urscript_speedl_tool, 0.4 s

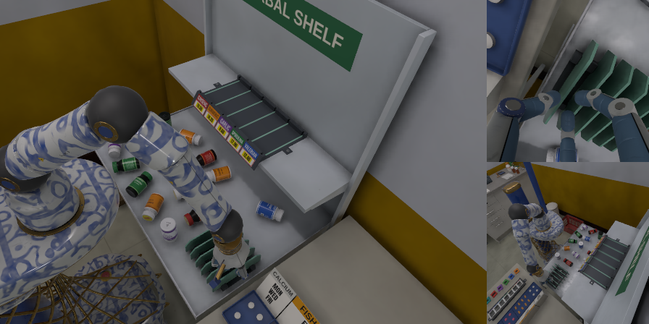R 21 905 402, 10 99 8, -59 0 81, 21, tips 0 -19 147, 16 9 147, -16 9 147. Base. Camera 1728, 4 76 65, 100 -5 0

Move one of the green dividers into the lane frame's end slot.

speedl(in_tool([0.013, 0.001, 0.063, 0.01, -0.01, 0.00]), a=5)
rq_move(218)
set_thumb([0.000, 0.000, 0.000])
set_index([0.000, 0.000, 0.000])
set_middle([0.000, 0.000, 0.000])
set_base([0.000, 0.000, 0.000])
